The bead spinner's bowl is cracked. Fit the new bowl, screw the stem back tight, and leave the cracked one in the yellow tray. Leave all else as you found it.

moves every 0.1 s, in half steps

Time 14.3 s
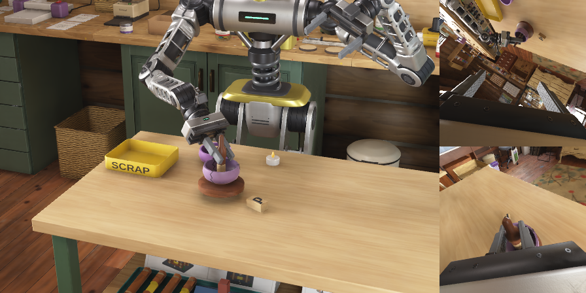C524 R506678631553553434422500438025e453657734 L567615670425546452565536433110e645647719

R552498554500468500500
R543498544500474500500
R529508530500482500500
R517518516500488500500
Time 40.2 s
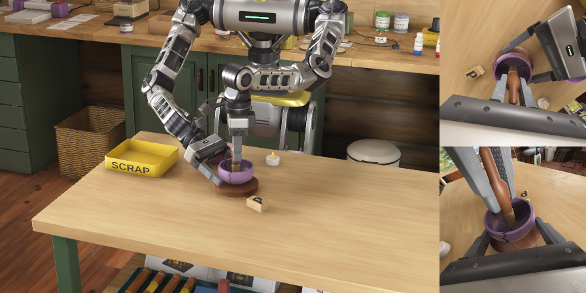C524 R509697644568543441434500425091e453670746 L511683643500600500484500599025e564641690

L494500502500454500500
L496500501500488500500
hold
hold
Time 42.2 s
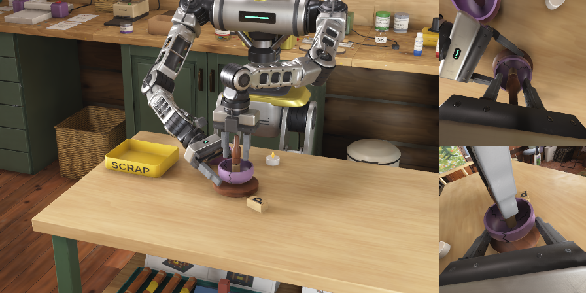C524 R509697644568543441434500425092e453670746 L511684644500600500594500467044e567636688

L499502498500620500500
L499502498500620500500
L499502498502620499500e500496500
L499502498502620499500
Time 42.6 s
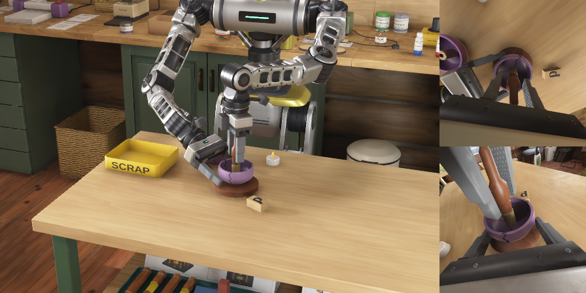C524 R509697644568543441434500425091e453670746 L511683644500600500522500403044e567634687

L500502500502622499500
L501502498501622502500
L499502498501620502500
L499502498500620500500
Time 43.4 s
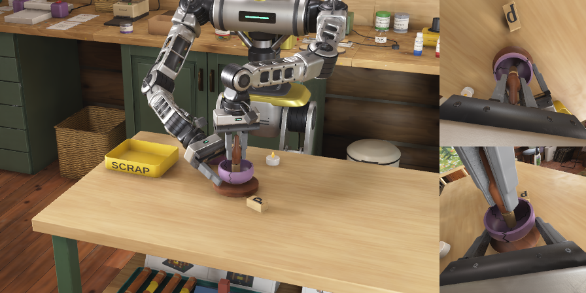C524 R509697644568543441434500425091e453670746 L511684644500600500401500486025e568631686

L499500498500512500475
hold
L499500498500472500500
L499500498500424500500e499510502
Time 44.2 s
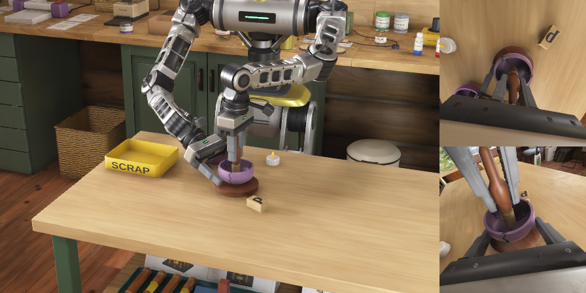C524 R509697644568543441434500425092e453670746 L510684643500600500460500408025e568633687

L502498499500380500500
L502496501500380500500
L502496501499380498500e495512503
L502496501500378500500
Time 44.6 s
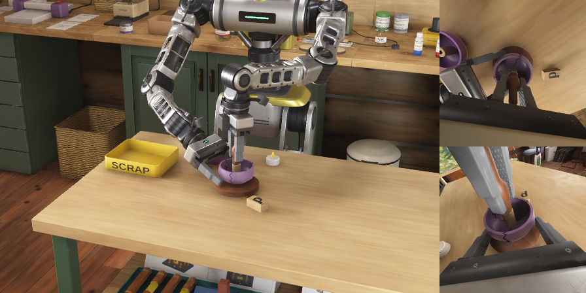C524 R509697644568543441434500424092e452670746 L511684643500600500547500412025e568634687

L501496502502378499500
L499494502502380499500
L499494504500380500500
L499494504500380500500
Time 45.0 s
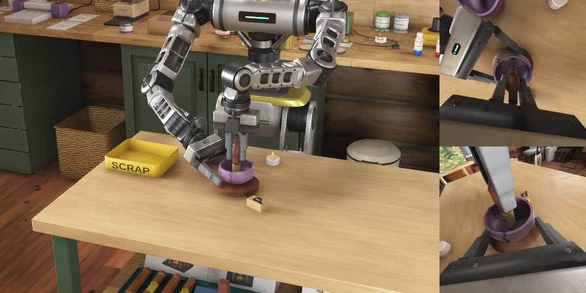C524 R509697644568543441435500424092e452670746 L511683643500600499598500482025e567636688

L497494505502380499500
L497494505502380499500
L497492505502380501500e491510505
L495492503501380502500e489512507
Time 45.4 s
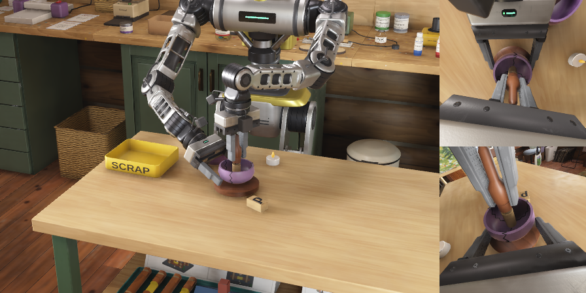C524 R509697644568543441435500424092e452670746 L511683643500600499582500557025e566638689

L495492503500380500500
L495492503501380502500
L495492503501378502500
L494492502501380502500
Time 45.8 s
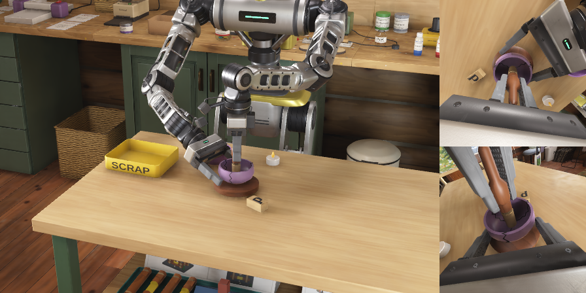C524 R509697644568543441434500425092e453670746 L511683643500600499495501600025e565641690

L494492502501408502500
L494494502502454501500
hold
hold
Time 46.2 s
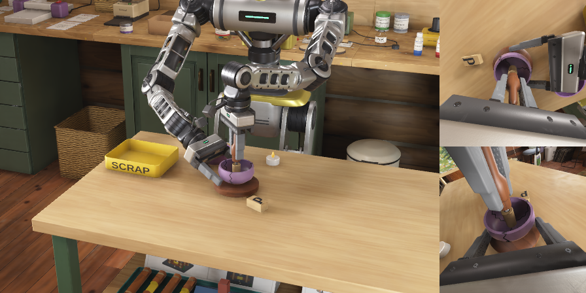C524 R509697644568543441434500425091e453670746 L511682643500600500464500593025e564641690

L496490501500502500504
L496478501
L498462499501502502500
L507456496
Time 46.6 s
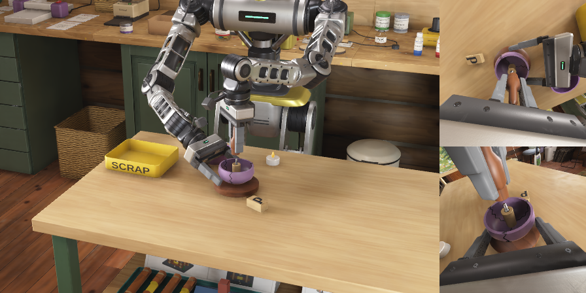C524 R509697644568543441434500425092e453670746 L511676643500600500464500593025e564639690

R499510502 L535466484
R501498502503500505517 L567482472
R501490502 L588494466
R501484502503500503510 L595498466e561512490
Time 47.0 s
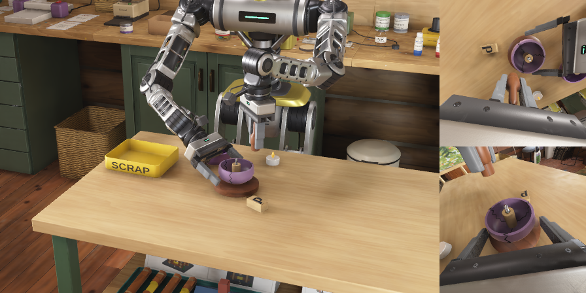C524 R509697644567545441434500425109e452669746 L523673638500600500465500594025e573638687

R505486497506498507500 L590500465e554508494
R510492491509500512500 L582502468
R515496488512500515500 L564500477
R517498485517500518500 L543500484
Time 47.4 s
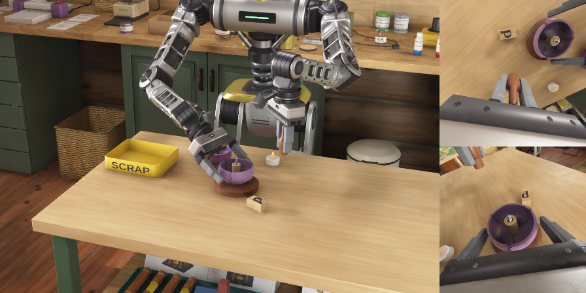C524 R512694643563556446434500425110e452665741 L542672631500600500465500594025e583639686

R513498486515500517500 L521500492
R510498491510500514500
R503500497506500507500 L500500500
R502500499
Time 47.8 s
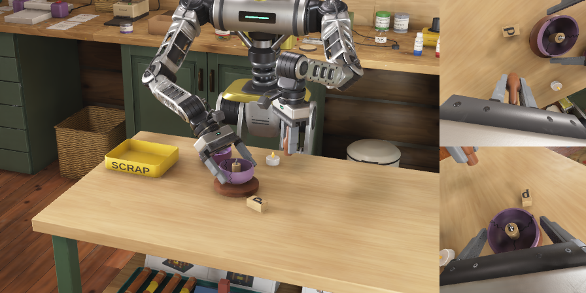C524 R514694641558564450434500425110e455660735 L543672631500600500465500594025e585639686

hold
R500500500500500500495
R500500500
R500500500500500500495
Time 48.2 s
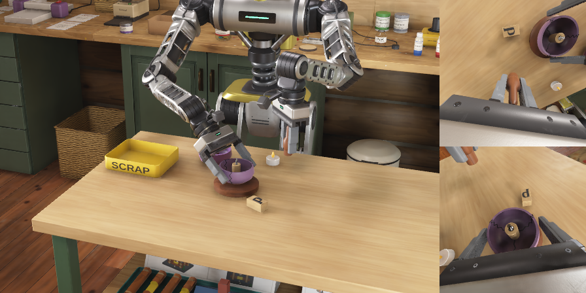C524 R514694641558564450434500424100e455660735 L543672631500600500465500594025e585639686

hold
R500500500500500500495
hold
R500500500500500500495
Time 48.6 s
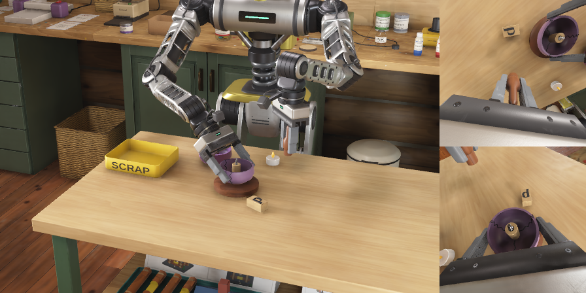C524 R514694641558564450434500424095e455660735 L543672631500600500465500594025e585639686

hold
R500500500500500500495
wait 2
R500478500
R500456500500500500504
R499444498
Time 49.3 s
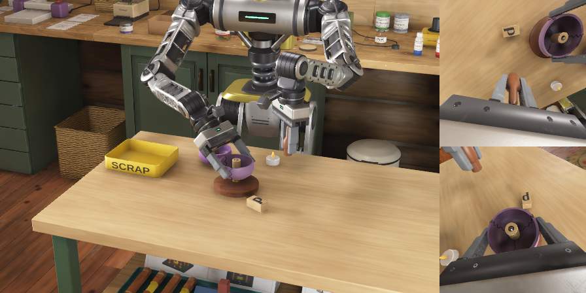C524 R514691641558564450434500425094e454658735 L543672631500600500465500594025e585639686

R500444500
R500440500
R494442502498502501500
R463458518500512500500
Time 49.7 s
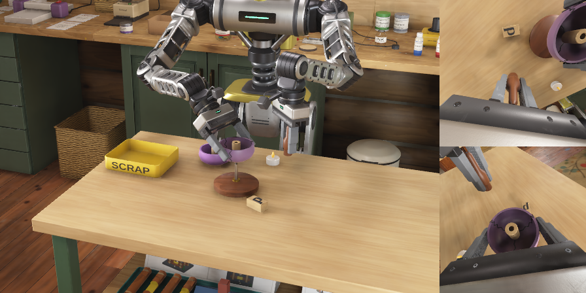C524 R513677641557564449434500425094e451654733 L543672631500600500465500594025e585639686

R431478537500524500500
R414494548500530500500e432522564
R410502549500532500500
R406504550500534500500
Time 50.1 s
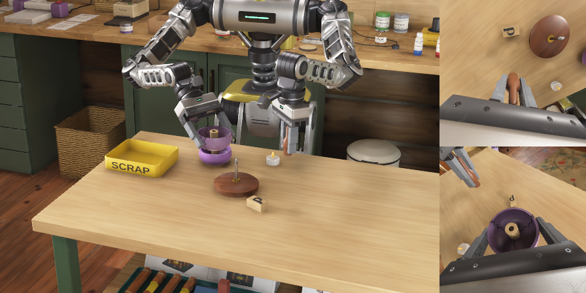C524 R496674650546564438420499440094e437657745 L543672631500600500465500594025e585639686

R404504551500534500500
R404506553501532498500
R404506553502532499500
R404506553500534500500
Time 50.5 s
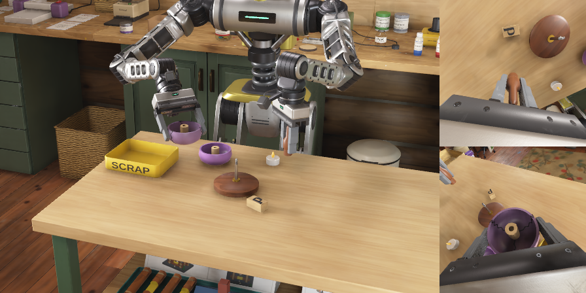C524 R476675662529564429408500462094e426658762 L543672631500600500465500594025e585639686

R404504553500534500500
R404504553500532500500
R408508550500532500500
R421526544500528500500
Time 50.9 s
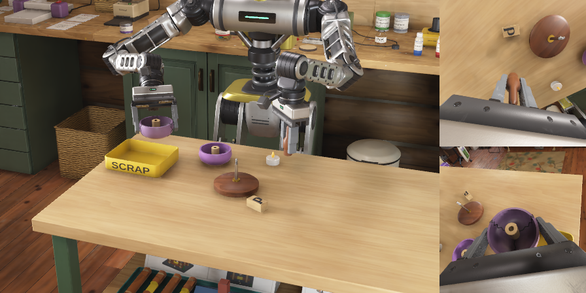C524 R455676673511564424401500486094e418655779 L543672631500600500465500594025e585639686

R439540535500522500500
R464544520501512502500
R485540506
R498524501500502500500
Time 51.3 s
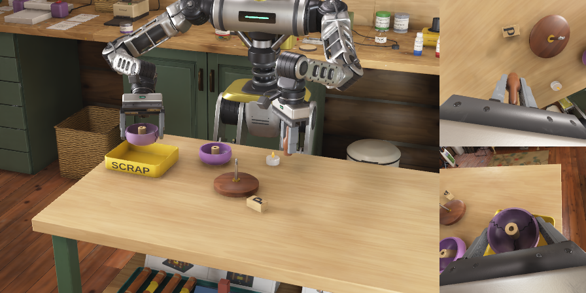C524 R446685678503564423400500496094e417656787 L543672631500600500465500594025e585639686

hold
hold
R500500500
R500504500
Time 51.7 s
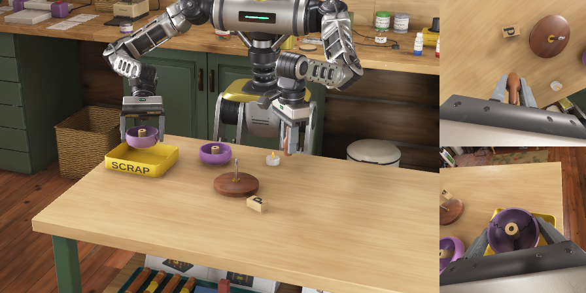C524 R446686678502564423400500497094e418656787 L543672631500600500465500594025e585639686

R500524500
R500544500
R500552500
R500548500
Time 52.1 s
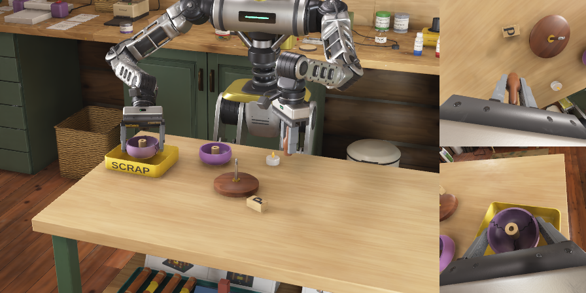C524 R446694678502564423400500497094e420659788 L543672631500600500465500594025e585639686

R502538501
R501526502e502504499
R500514500
hold
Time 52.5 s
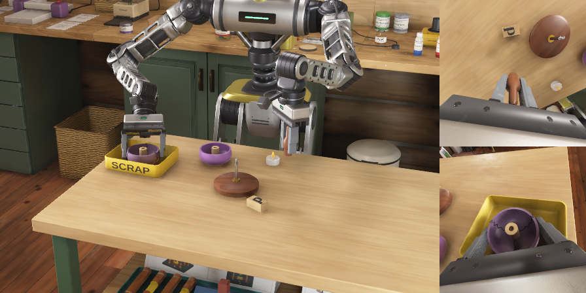C524 R447700678502564423400500497094e420661788 L543672631500600500465500594025e585639686

hold
hold
R501500502502500499511
hold
R500500500
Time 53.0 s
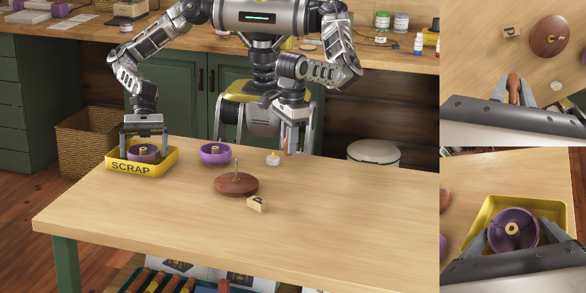C524 R447700678503565424400500497105e420661788 L543672631500600500465500594025e585639686

hold
R499488498
R500464500
R500440500
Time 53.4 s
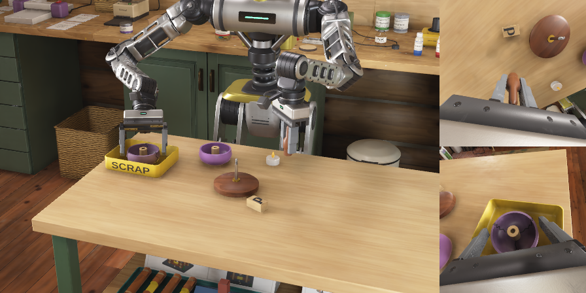C524 R447695678503564424400500497105e420660787 L543672631500600500465500594025e585639686

R500426500
R524434506498492501500
R564458516498480501500
R595482522498470499500
